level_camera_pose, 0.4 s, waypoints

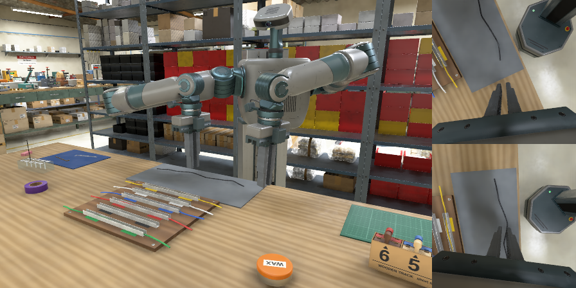R -80 311 956, 0 100 0, 69 0 72, 13. L 131 310 790, -5 100 5, 75 0 67, 13. Camera 350, 0 25 97, 100 1 0
R480578489500600500569500572013 L533578447495600505575500567013

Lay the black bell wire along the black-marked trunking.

R442580507500600500537500593013 L523580458500600500575500566013
